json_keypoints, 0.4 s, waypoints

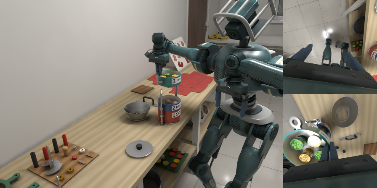R 302 -340 1084, 1 0 -100, 34 -94 0, 5. L 314 161 1061, 0 0 -100, 0 -100 0, 110. Base. Camera 1077 687 1526, -49 -78 -40, -83 55 -5
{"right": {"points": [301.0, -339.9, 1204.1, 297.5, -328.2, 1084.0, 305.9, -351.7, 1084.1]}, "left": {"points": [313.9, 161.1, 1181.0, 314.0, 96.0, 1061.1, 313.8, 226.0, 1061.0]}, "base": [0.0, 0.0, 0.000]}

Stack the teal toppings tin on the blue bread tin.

{"right": {"points": [299.5, -344.2, 1152.9, 296.6, -333.0, 1033.0, 303.4, -351.8, 1032.8]}, "left": {"points": [313.7, 161.1, 1181.0, 313.8, 96.1, 1061.1, 313.6, 226.1, 1061.0]}}
